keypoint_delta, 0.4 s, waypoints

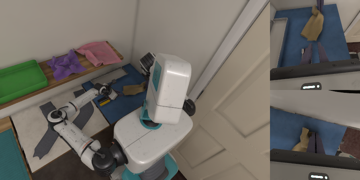R 226 1006 865, 4 100 4, 69 0 -73, 2. L -1 959 730, 49 74 46, 68 0 -73, 21. Base. Camera 1020, 9 77 63, 99 -12 0

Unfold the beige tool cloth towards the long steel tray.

R501489496497500503503500496 L500500500 B500500500
